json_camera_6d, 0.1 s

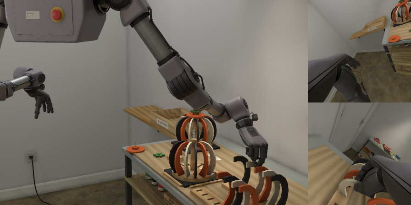R 385 226 1442, 1 98 20, 46 17 -87, 5, tips 15 35 125, 21 56 126, 5 54 126, -11 40 66, -27 38 59. L -524 51 1826, 0 98 21, -29 21 -93, 96, tips 15 12 123, 26 -105 124, 5 -106 125, -16 -106 122, -40 -102 103. Base. Camera 697, 0 -98 -21
{"right": {"position": [0.385, 0.226, 1.442], "rotation": [0.888, -0.099, 0.448, 0.459, 0.171, -0.872], "gripper": 0.005, "thumb": [0.015, 0.035, 0.125], "index": [0.021, 0.056, 0.126], "middle": [0.005, 0.054, 0.126], "ring": [-0.011, 0.040, 0.066], "little": [-0.027, 0.038, 0.059]}, "left": {"position": [-0.524, 0.051, 1.826], "rotation": [0.957, 0.058, -0.284, -0.290, 0.206, -0.935], "gripper": 0.096, "thumb": [0.015, 0.012, 0.123], "index": [0.026, -0.105, 0.124], "middle": [0.005, -0.106, 0.125], "ring": [-0.016, -0.106, 0.122], "little": [-0.040, -0.102, 0.103]}, "base": [0.000, 0.000, 0.000]}

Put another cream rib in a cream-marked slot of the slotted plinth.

{"right": {"position": [0.390, 0.207, 1.443], "rotation": [0.859, -0.111, 0.500, 0.512, 0.164, -0.843], "gripper": 0.000, "thumb": [0.016, 0.049, 0.120], "index": [0.020, 0.049, 0.123], "middle": [0.005, 0.047, 0.122], "ring": [-0.011, 0.040, 0.065], "little": [-0.027, 0.038, 0.058]}, "left": {"position": [-0.523, 0.052, 1.826], "rotation": [0.957, 0.057, -0.285, -0.290, 0.205, -0.935], "gripper": 0.096, "thumb": [0.015, 0.012, 0.123], "index": [0.026, -0.105, 0.124], "middle": [0.005, -0.106, 0.125], "ring": [-0.016, -0.106, 0.122], "little": [-0.040, -0.102, 0.103]}, "base": [0.000, 0.000, 0.000]}
